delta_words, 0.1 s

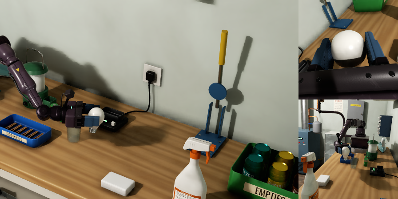R -117 885 1528, 100 2 7, 7 10 -99, 57. Camera 1062, 4 47 88, 100 -8 0

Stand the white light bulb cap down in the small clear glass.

R left 19 up 7 away 38 tipnear 2 ccw 14 tipright 5 close 6
